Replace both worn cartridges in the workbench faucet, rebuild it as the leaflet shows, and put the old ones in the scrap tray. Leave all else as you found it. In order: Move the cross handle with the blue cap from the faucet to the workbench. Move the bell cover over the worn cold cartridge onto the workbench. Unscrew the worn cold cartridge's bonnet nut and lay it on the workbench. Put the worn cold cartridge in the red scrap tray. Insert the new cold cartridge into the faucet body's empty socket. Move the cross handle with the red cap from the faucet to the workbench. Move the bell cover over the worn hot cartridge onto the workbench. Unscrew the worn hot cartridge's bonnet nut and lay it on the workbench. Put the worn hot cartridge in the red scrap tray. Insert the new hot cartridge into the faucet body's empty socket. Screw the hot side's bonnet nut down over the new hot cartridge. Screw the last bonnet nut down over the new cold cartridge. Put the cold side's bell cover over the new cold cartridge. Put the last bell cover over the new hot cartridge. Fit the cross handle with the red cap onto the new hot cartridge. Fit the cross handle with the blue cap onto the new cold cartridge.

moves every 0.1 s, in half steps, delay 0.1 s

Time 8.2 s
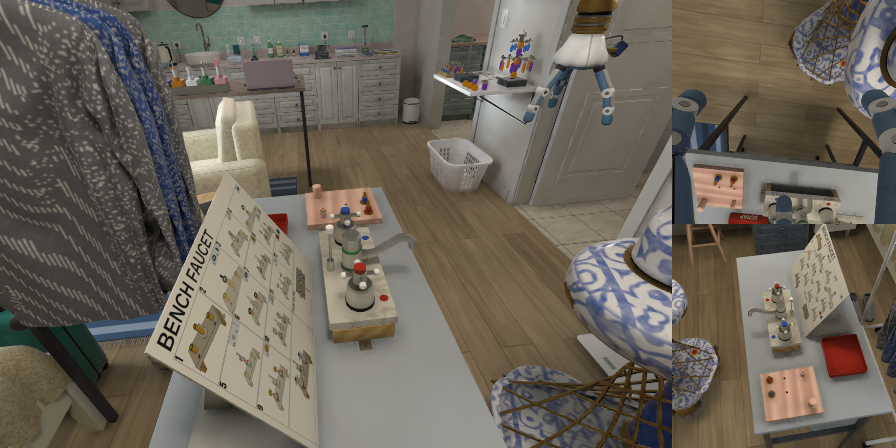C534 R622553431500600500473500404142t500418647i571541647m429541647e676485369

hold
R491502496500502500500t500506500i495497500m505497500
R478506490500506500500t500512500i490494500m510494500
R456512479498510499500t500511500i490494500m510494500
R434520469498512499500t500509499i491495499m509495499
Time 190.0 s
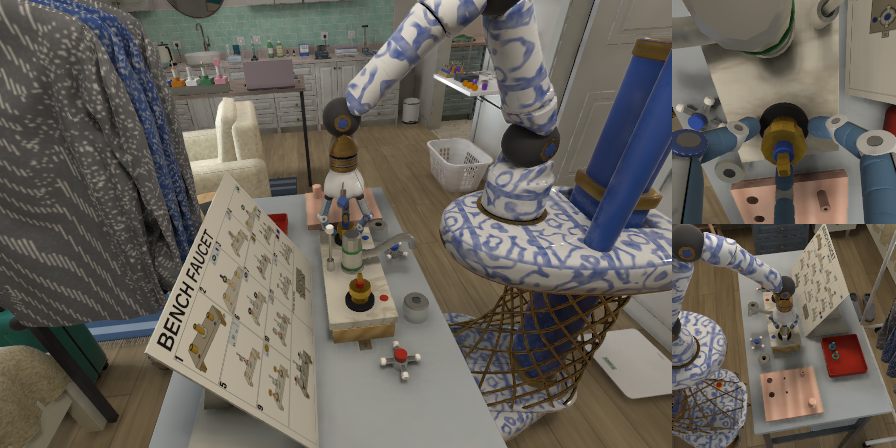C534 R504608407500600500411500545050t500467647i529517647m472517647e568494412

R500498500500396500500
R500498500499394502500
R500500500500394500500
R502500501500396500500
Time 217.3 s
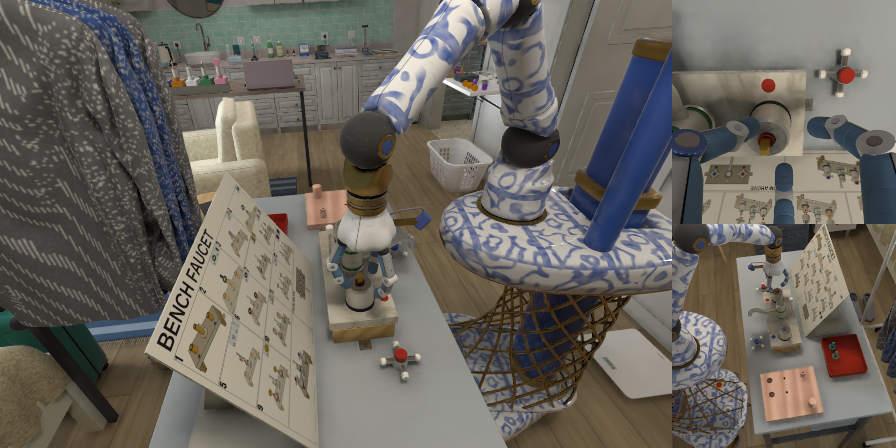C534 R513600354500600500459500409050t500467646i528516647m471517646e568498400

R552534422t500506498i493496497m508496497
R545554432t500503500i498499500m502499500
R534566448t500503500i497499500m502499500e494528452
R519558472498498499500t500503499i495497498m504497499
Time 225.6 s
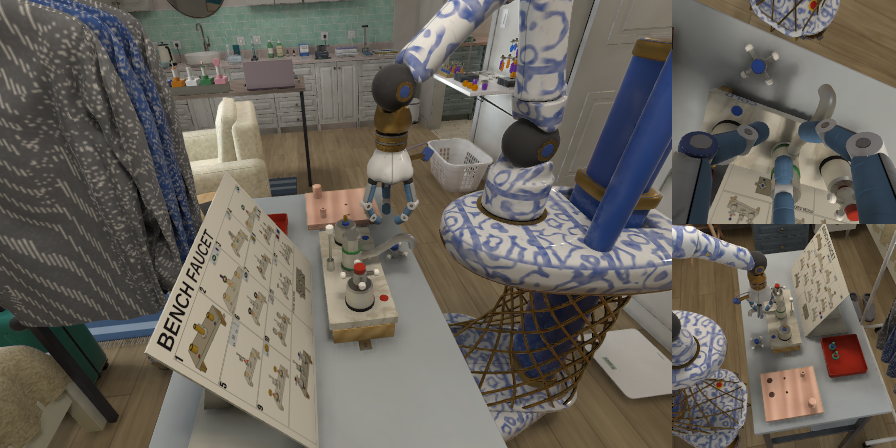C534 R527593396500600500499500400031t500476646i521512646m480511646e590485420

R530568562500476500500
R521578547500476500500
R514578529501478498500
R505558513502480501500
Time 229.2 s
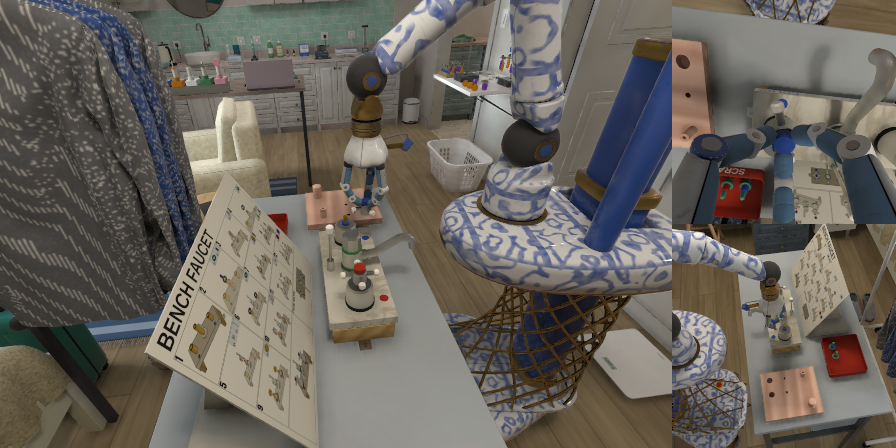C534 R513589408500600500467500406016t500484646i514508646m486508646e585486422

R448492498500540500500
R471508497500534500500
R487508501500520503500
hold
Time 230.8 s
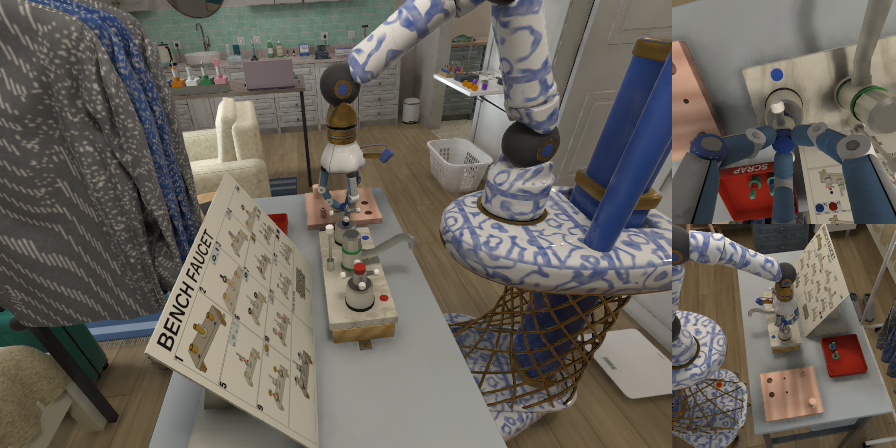C534 R503593408500600500442500418016t500484646i514508646m486508646e574491419

R500512500
R499512502
R499510502
hold
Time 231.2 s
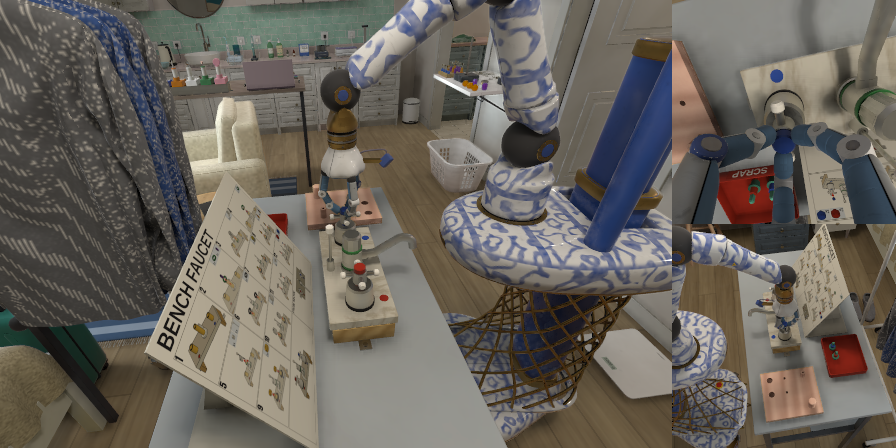C534 R503596408500600500442500418016t500483646i514508646m486507645e573491418

R498504499
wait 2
Rt500504498i495497497m504498498
R498502499t500501500i499500500m501500500
Rt500499500i501501500m499500500
Rt500499500i501501500m499501500
Rt500498500i502501500m498501500
R499500502t500501500i499500500m500501500
R500492500t500495500i504503500m496503500
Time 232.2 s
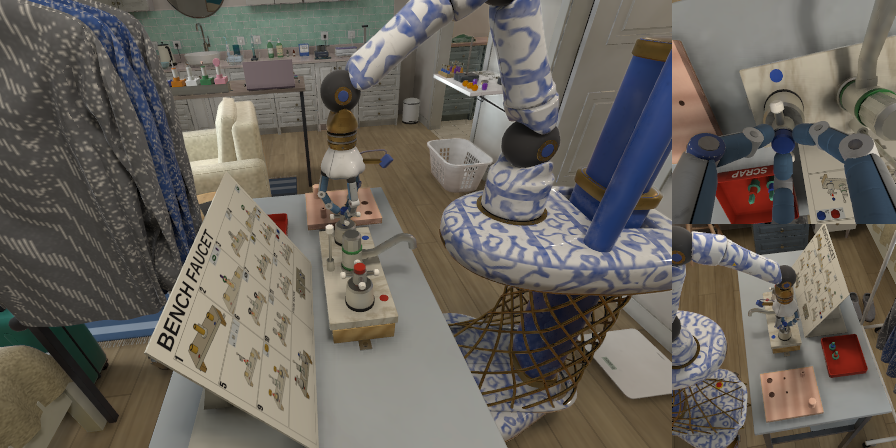C534 R503596408500600500442500418020t500481646i516508646m485508646e573491418

R500482500t500488500i509506501m490506501
R501470496500496500500t500483500i514509501m485509501
R502458490500492500500t500482500i516510500m483510501
R502446480500490500500t500486500i514508500m486509500
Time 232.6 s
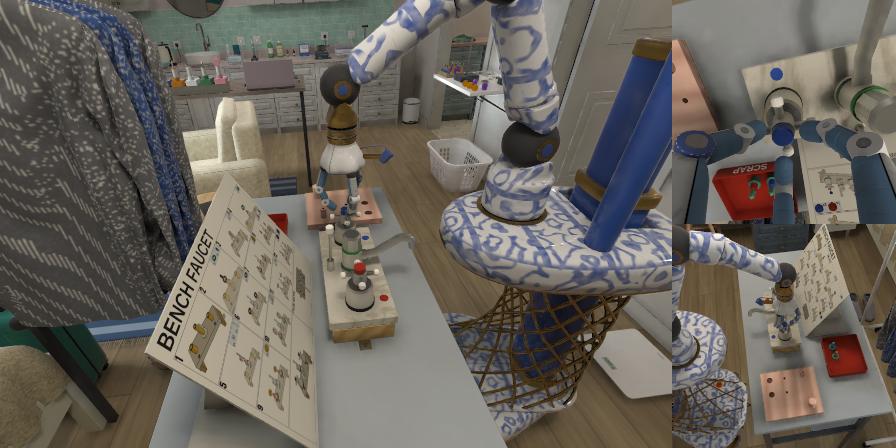C534 R503592407500600500443500418040t500470646i524514647m476513646e574490419

R503438471498490499500
R504436463498488499500i505503500
R505438462501488498500m498501500
R504440463501488498500
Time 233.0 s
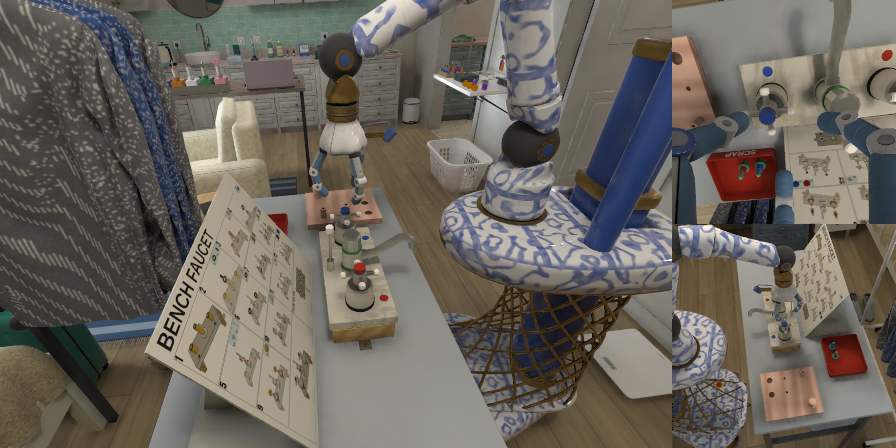C534 R504581402500600500449499414069t500457646i536521647m463521647e579488419

R504444466500490500500
R504456473500490500500
R503470482500492500500
R501486491498494499500
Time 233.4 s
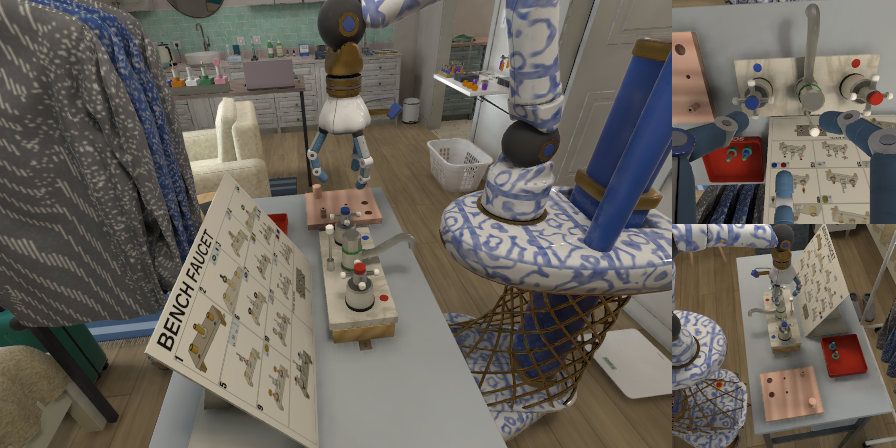C534 R505568395500600500456500410071t500456646i538522647m462522647e582488418

R500496497
R500500500500500500500
hold
hold
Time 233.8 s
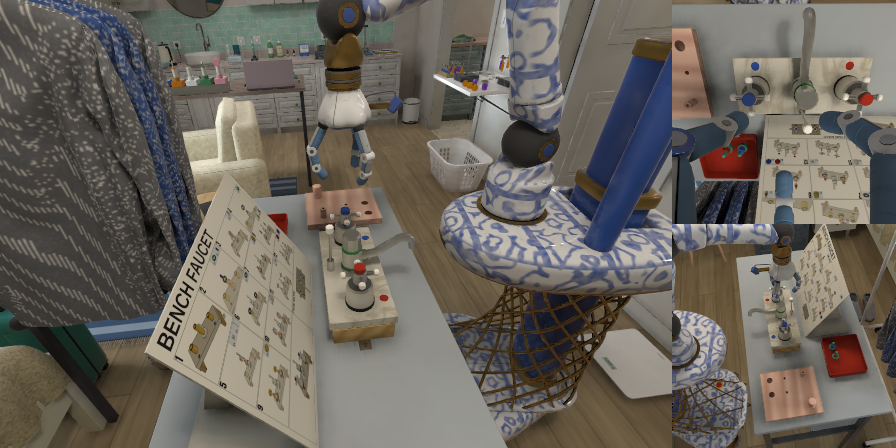C534 R505565393500600500460500409071t500456646i538522647m462522647e582488418

hold
hold
hold
hold
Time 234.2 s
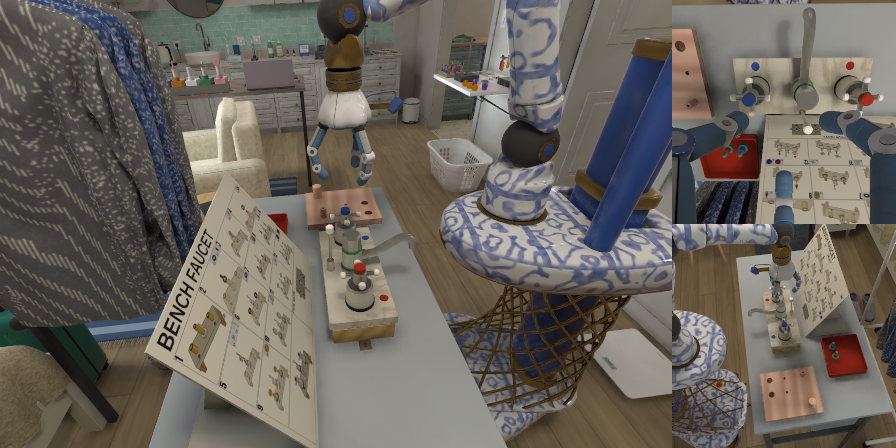C534 R505565393500600500460500409071t500456646i538522647m462522647e582488418

hold
hold
hold
hold
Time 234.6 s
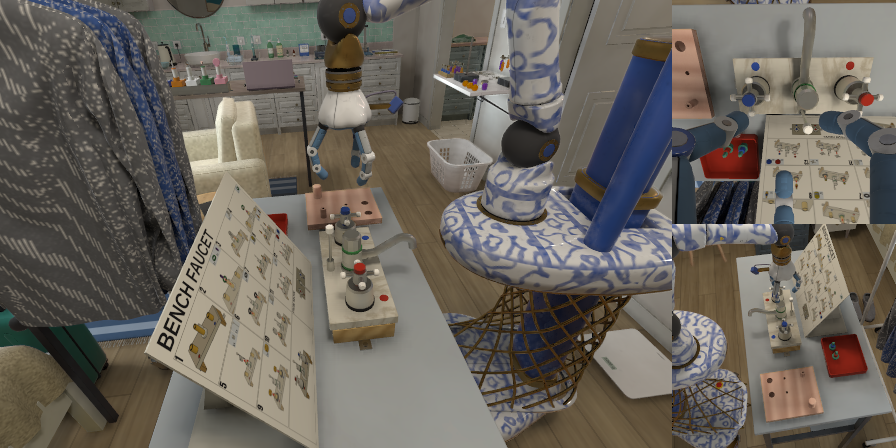C534 R505565393500600500460500409071t500456646i538522647m462522647e582488418

done
